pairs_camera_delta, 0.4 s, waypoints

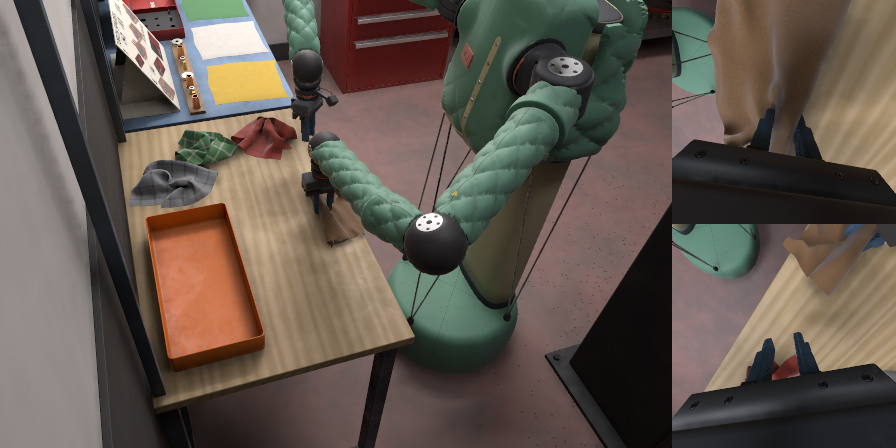R -80 -261 1708, -1 78 62, -37 57 -73, 28. L -37 -47 1636, -5 69 72, -95 19 -25, 27. Base. Camera 2011, 5 -69 -72

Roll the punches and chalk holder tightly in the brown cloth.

R: position x=+0 y=+0 z=+0 rotation rx=+0.1 ry=+0.0 rz=+0.0 | L: position x=-1 y=-12 z=-13 rotation rx=+0.0 ry=+0.2 rz=+0.2 grip=-27 | base forward=+0 left=+0 turn_left=+0.0
